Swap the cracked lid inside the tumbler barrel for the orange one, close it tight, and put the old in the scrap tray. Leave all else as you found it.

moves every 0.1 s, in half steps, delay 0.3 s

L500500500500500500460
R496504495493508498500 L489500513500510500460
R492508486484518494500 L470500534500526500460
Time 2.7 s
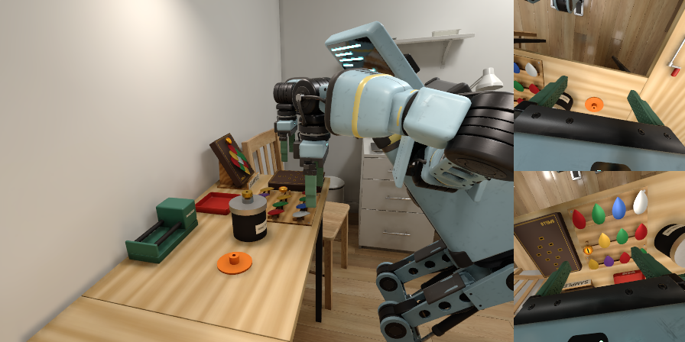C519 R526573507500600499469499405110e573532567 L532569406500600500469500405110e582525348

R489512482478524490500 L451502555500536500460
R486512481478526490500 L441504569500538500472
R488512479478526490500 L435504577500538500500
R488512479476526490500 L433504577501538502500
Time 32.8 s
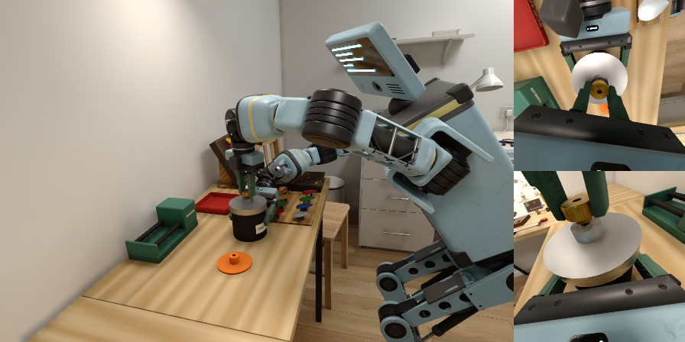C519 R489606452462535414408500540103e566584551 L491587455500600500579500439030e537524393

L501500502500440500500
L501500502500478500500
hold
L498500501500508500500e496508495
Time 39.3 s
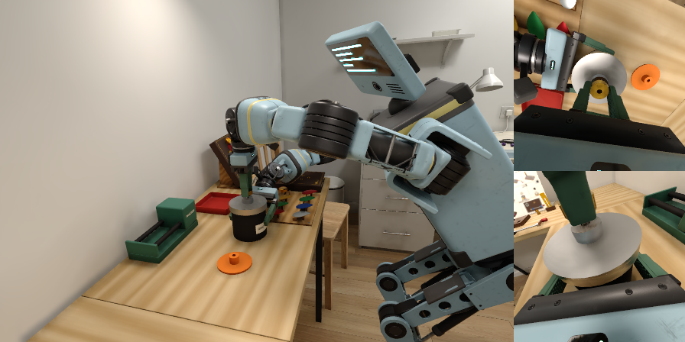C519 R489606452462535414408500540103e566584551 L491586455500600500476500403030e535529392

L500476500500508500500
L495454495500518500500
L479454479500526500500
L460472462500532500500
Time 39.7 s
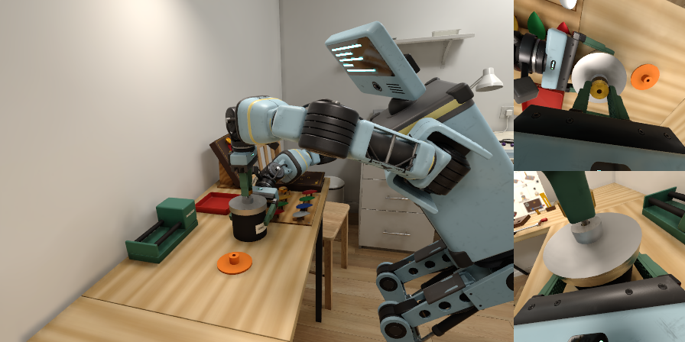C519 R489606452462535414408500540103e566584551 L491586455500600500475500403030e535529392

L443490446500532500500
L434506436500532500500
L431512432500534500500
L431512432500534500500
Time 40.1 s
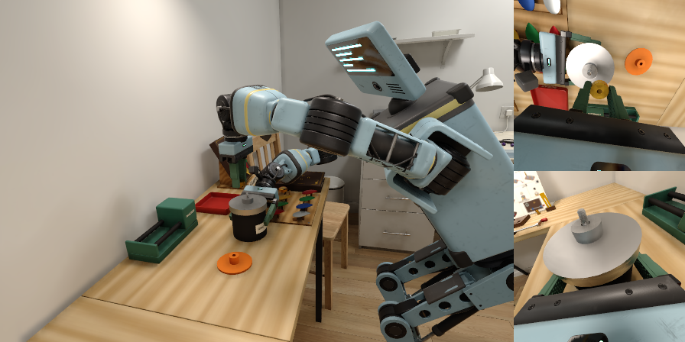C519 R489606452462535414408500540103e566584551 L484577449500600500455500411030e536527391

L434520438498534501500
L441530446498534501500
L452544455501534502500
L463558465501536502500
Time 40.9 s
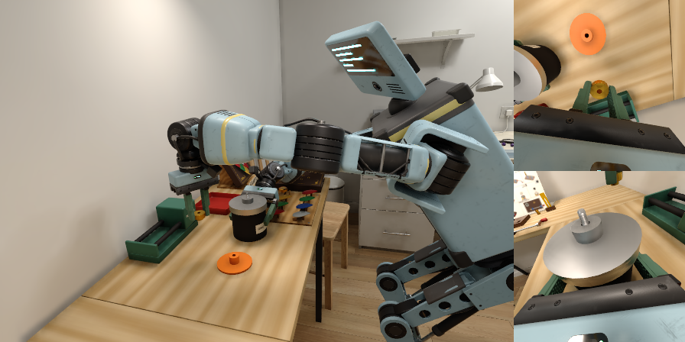C519 R489606452462535414408500540103e566584552 L459591425500600501417501445030e531538394

L500576500501526502500e495538489
L500556500501518502500e498532492
L500538500500510500500
L500524500
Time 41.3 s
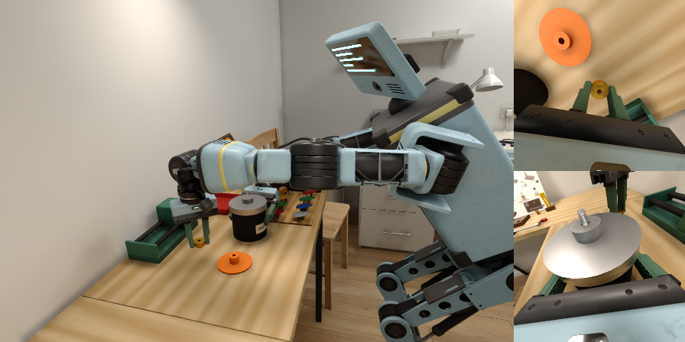C519 R489606452462535414408500540103e566584552 L458610424500600500406500466030e529547394

L500514500
L500506500500498500518
hold
L498502501500500500500
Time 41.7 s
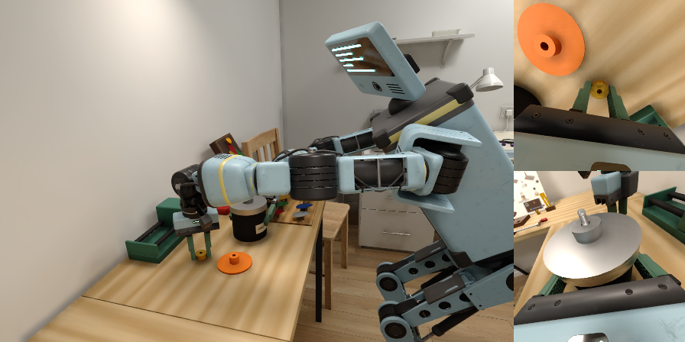C519 R489606452462535414408500540103e566584552 L458618424500600500404500473030e528552393

hold
hold
hold
L501470502500508500500
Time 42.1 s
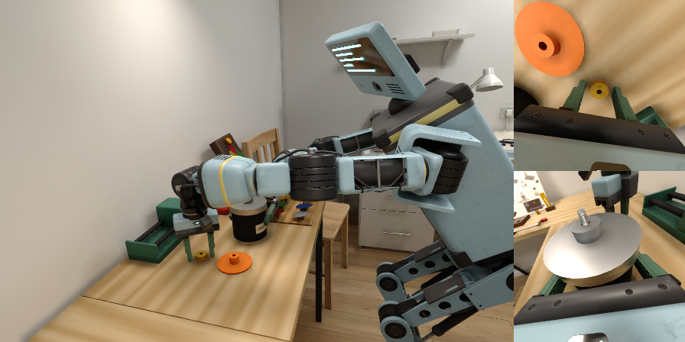C519 R489606452462535414408500540103e566584551 L458619424500600500404500472048e528553393

L501438502500514500500
L505414503500520500500
L510404507500526500506
L520404519500530500500
L535414534500530500500
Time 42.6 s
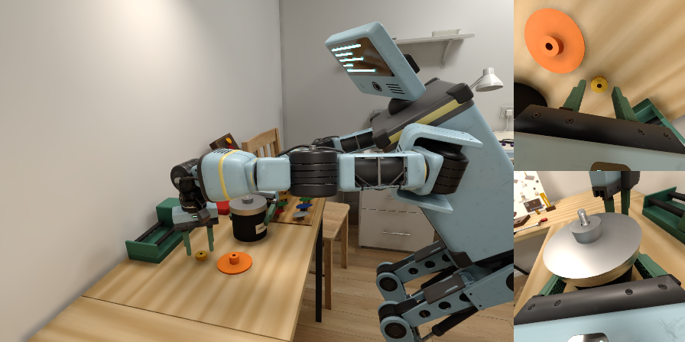C519 R489606452462535414408500540103e566584551 L458612424500600500403500478048e528550393

L550430550499530498500
L563450559499530498500
L569470568500528500500
L572482571500526500500e508488491
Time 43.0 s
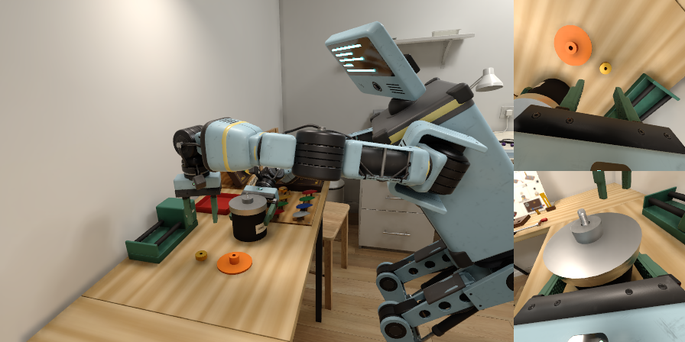C519 R489606452462535414408500540103e566584551 L463591428499600500400499499054e531540391

L573488573499526498500
L570494570499524498500
L553516554502524499500
L532542532502522499500
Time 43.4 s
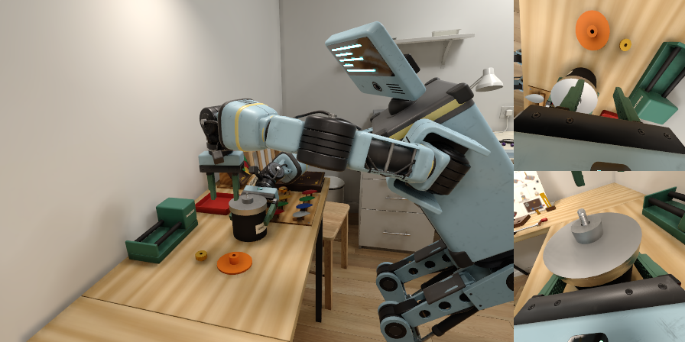C519 R489606452462535414408500540103e566584551 L478583443499600500402499521054e534535389

L515546515501514498500
L504536505
L500522500
L500510500500500500500
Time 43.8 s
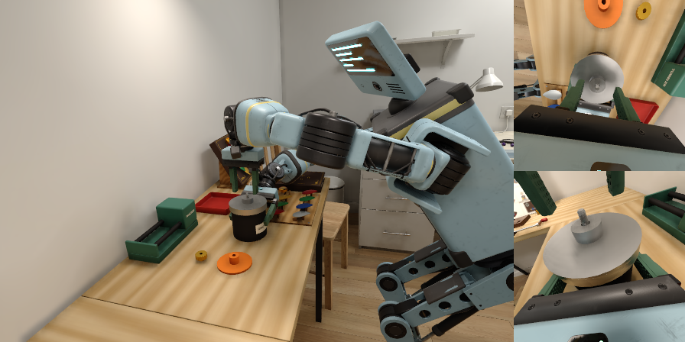C519 R489606452462535414408500540103e566584551 L490586454500600500408500538054e533534390

hold
hold
L498500501500500500460
L498500501500500500460
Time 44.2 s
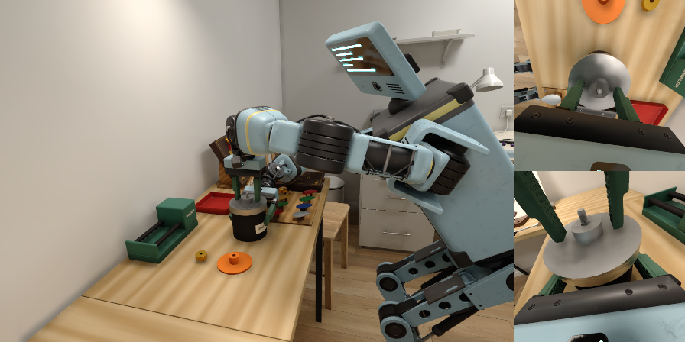C519 R489606452462535414408500540103e566584551 L491592455500600500409500541054e533536390

L500500500500500500460
L500500500500500500461
hold
hold
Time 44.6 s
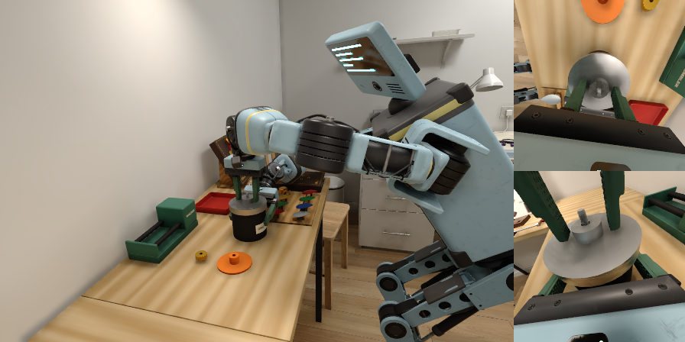C519 R489606452462535414408500540103e566584551 L490592455500600500409500541039e533536390

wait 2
L500472500
L499444498
L502432493e508478500
L503436482e510484491
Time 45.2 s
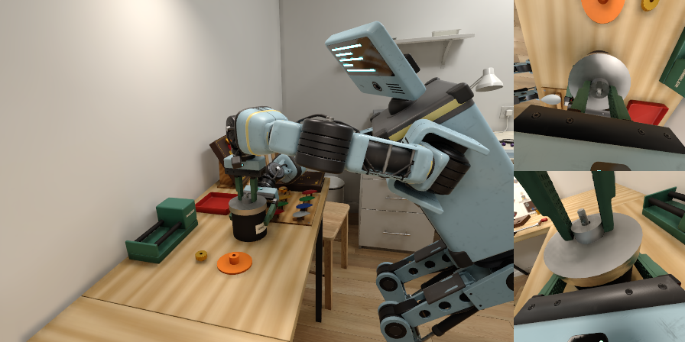C519 R489606452462535414408500540103e566584551 L491591455501600500409500541033e533536390

L504458449
L506482417
L509500400
L509506393
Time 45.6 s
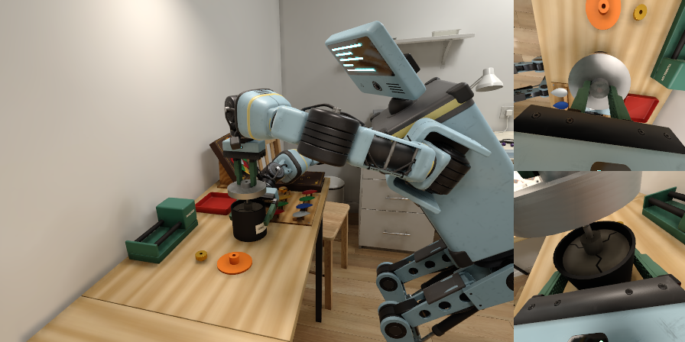C519 R489606452462535414408500540103e566584551 L491577452500600500409500541033e535532390

L509508393
L509508393
L509508393e544536435
L509510393
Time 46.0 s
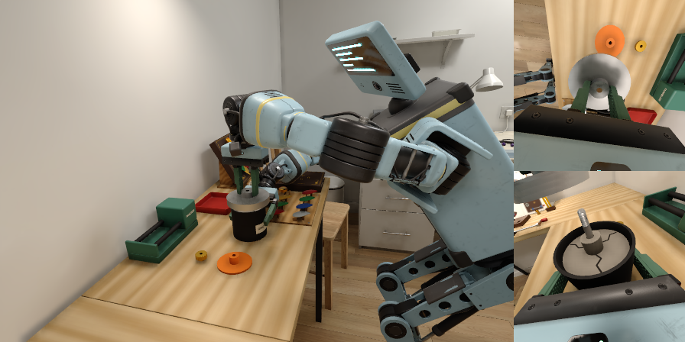C519 R489606452462535414408500540103e566584551 L493577429500600501409500541033e542534374

L510518395
L509528402
L506554419
L504578443
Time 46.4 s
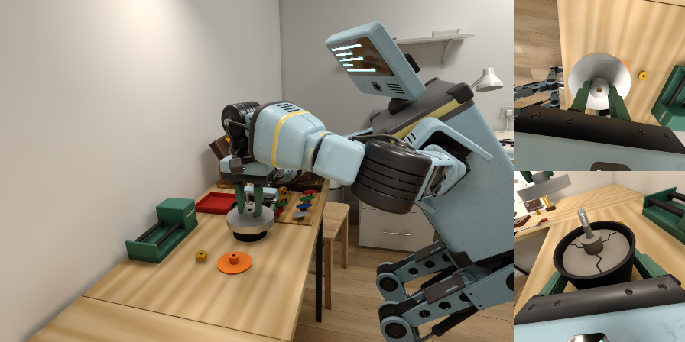C519 R489606452462535414408500540103e566584551 L495580406500600501409500541033e552541360

L502596470
L499600490
L499588498
L500568500
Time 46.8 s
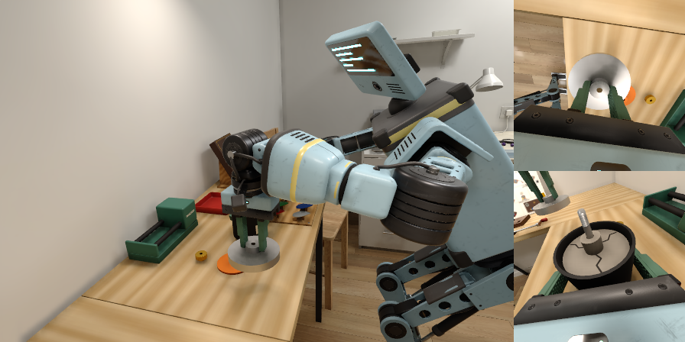C519 R489606452462535414408500540103e566584551 L496593390500600500409500541033e561549351

L499546502
L501528502
L500514500
L500506500500500500521
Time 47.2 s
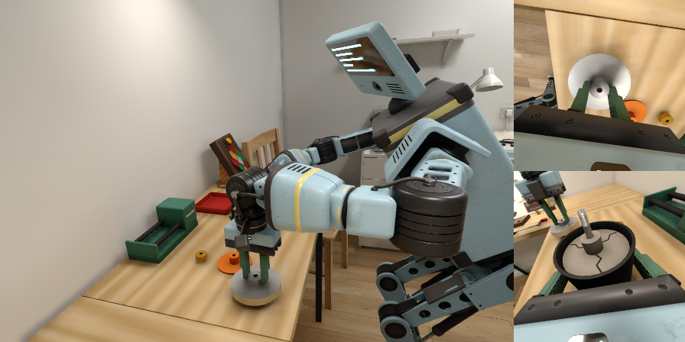C519 R489606452462535414408500540103e566584551 L496611389500600500409500541033e562554349

hold
L498502501
hold
hold
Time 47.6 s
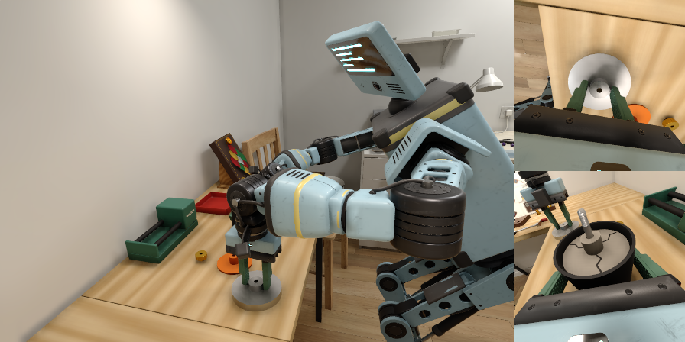C519 R489606452462535414408500540103e566584551 L496614389500600500409500541049e562555349

hold
L500472500
L501444502e500494500
L499422513e493486506
L499416525500500500491e485478513
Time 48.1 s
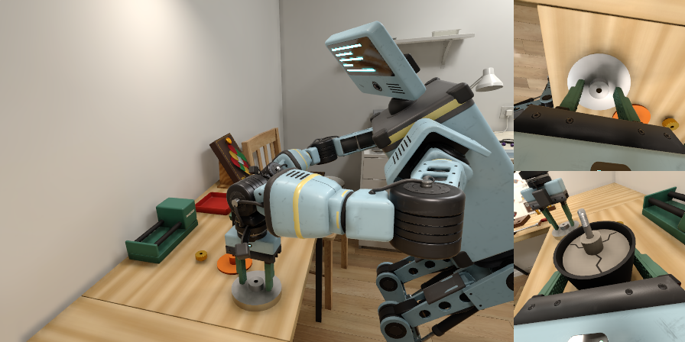C519 R489606452462535414408500540103e566584551 L496614389500600500409500541054e562555349

L494418545e475470522
L493430564
L492450581
L493468591
